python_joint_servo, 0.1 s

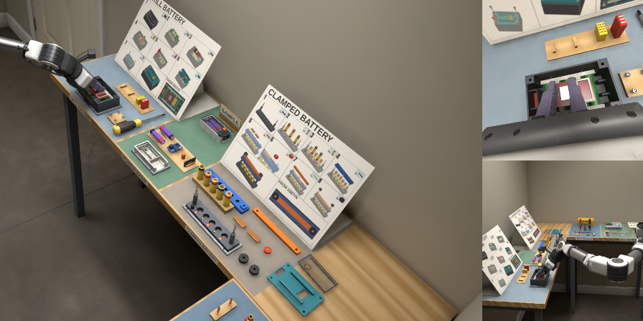R joints -60 89 91 115 -53 -64 122, 838 10 50, 67 -6 -74, -8 -100 0, 19. Torso joints 565. Base. Camera 75 -1185 1111, 59 42 -69, 69 -70 17
arm.servo_j([-1.052, 1.546, 1.583, 2.001, -0.932, -1.115, 2.126])
arm.gripper.move(0.019)
torso.move(0.565)
base.move(0.000, 0.000, 0.000)

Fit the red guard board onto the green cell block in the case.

arm.servo_j([-1.051, 1.546, 1.583, 2.000, -0.934, -1.115, 2.126])
arm.gripper.move(0.028)
